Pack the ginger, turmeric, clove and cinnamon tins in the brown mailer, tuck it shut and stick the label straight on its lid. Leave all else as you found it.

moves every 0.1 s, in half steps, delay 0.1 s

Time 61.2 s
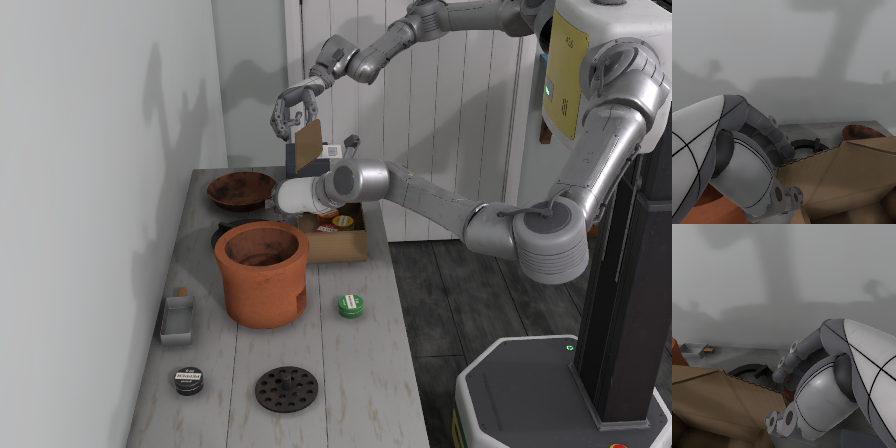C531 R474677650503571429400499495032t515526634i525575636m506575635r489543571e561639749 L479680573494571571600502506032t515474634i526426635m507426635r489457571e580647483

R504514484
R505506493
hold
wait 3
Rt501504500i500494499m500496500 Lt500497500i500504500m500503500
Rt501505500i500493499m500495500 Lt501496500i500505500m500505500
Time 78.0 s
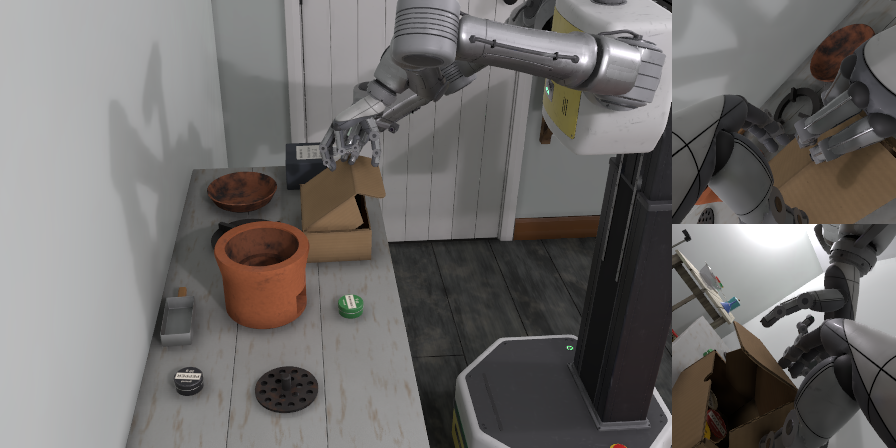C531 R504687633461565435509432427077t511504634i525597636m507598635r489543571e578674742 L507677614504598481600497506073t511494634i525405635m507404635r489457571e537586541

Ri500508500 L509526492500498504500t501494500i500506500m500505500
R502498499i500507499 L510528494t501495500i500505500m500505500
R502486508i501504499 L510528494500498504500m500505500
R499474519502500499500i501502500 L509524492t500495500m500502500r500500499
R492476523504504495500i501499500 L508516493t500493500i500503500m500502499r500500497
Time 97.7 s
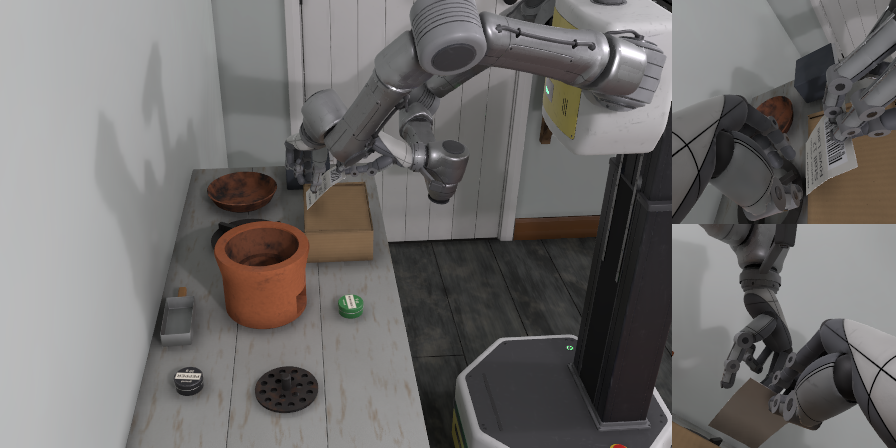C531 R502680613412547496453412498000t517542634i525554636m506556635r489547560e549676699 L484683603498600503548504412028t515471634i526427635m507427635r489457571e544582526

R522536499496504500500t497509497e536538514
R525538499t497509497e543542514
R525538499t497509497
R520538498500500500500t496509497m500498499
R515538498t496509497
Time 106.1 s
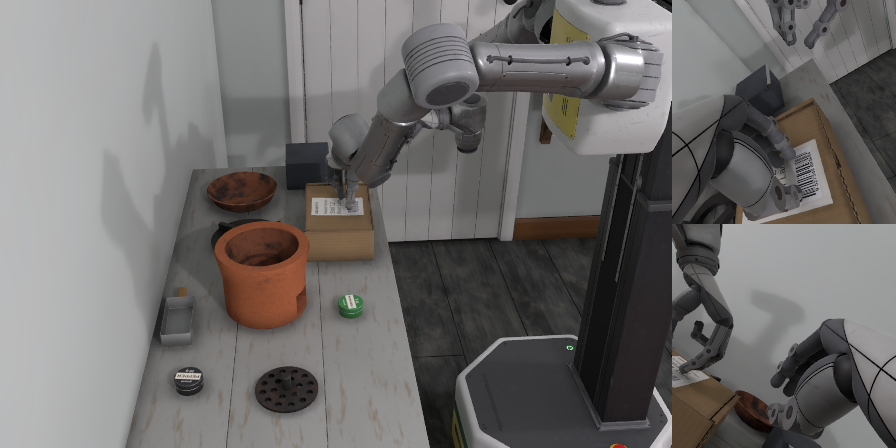C531 R523685652426565483437424485016t516534634i525567636m507566635r489543571e584671749 L505698612499600504523504403028t515472634i526427635m507428635r489457571e541594523

L520514498
L508516498
L503514498
hold
hold
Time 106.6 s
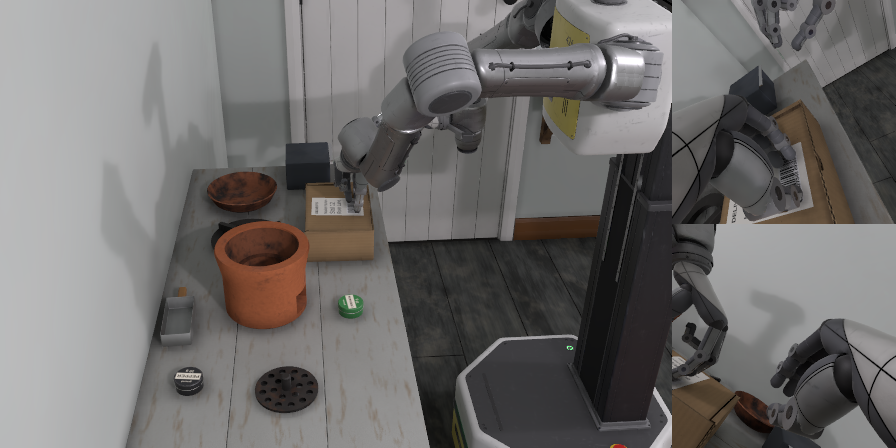C531 R523685652426565483437424485016t516534634i525567636m507566635r489543571e584670749 L508700612499600504523504403029t515472634i526427635m507428635r489457571e541597521

L501490497t500502500i500497500m500497500
L501470495t499506500i500494500m500494500
L499448475t498509500i500491500m500491500
L495440452t499508500i500492500m500491500
L491440429
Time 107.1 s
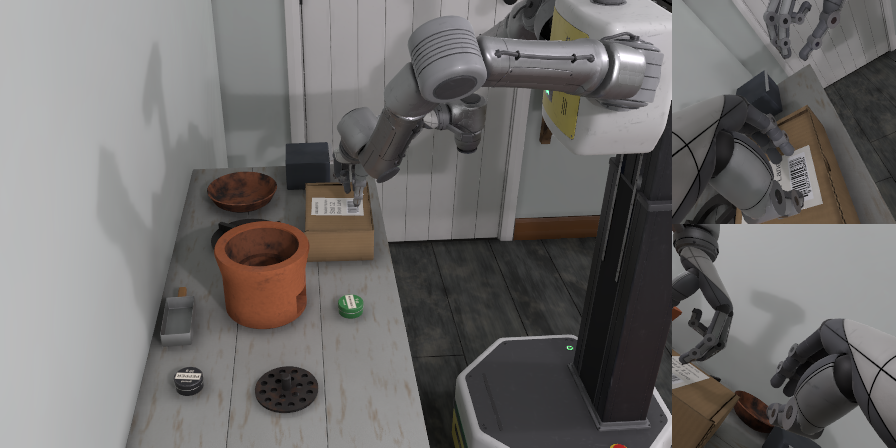C531 R523685652426565483437424485016t516534634i525567636m507566635r489543571e584671749 L508691607499600504523504403045t514480634i526419635m507419635r489457571e545587518

L489446416
L485448414t500501500i500499500
L486452420
L491462436
L495474455
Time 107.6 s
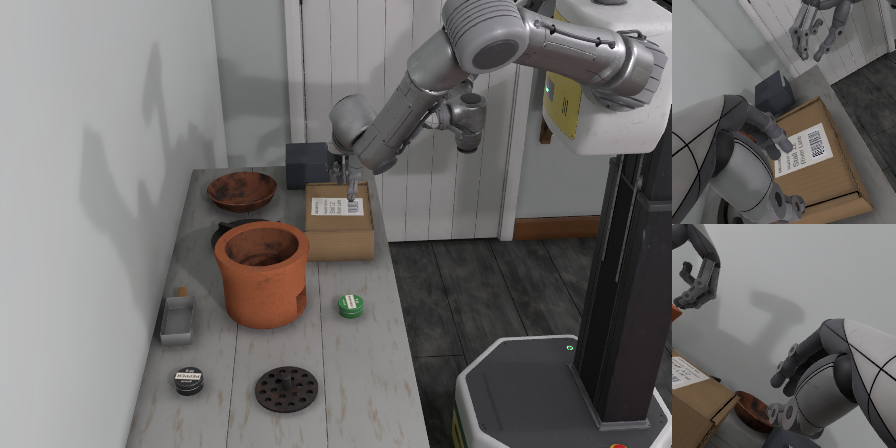C531 R523685652426565483437424485016t516534634i525567636m507566635r489543571e584670749 L504678589498600505523505403050t513482634i526417635m507416635r489457571e554576511

L498488476
hold
L501502497
hold
L502502496
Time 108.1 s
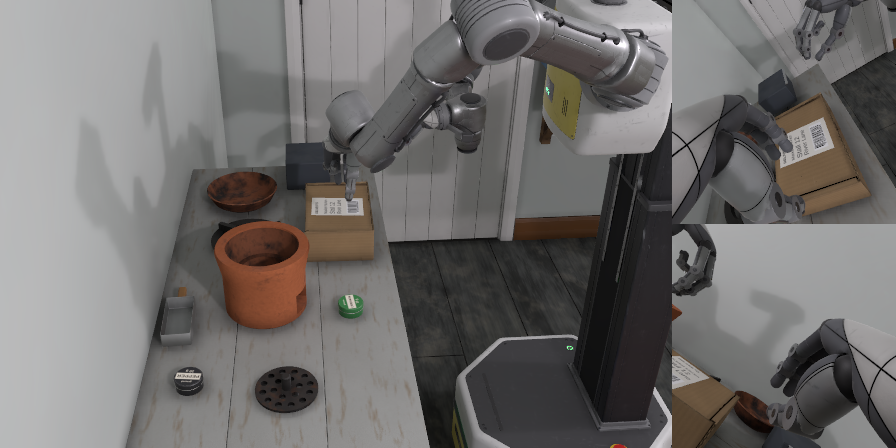C531 R523685652426565483437424485016t516534634i525567636m507566635r489543571e584670749 L504676584499600504523504403050t513482634i526417635m507416635r489457571e557572509

hold
hold
hold
hold
hold
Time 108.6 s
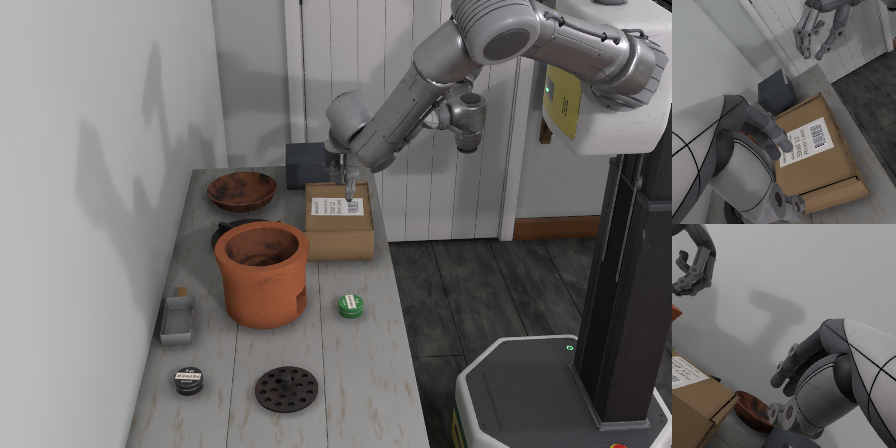C531 R523685652426565483437424485016t516534634i525567636m507566635r489543571e584670749 L504676584499600504523504403050t513482634i526417635m507416635r489457571e557572509

hold
hold
hold
hold
hold
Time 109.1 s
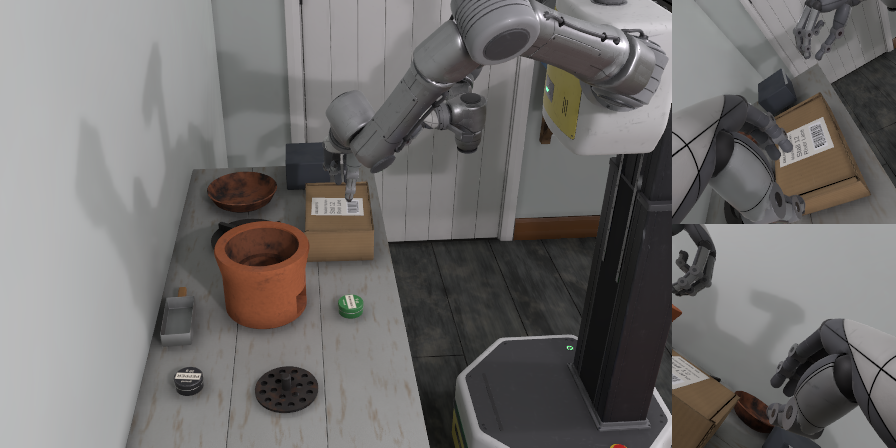C531 R523685652426565483437424485016t516534634i525567636m507566635r489543571e584670749 L504676584499600504523504403050t513482634i526417635m507416635r489457571e557572509

done
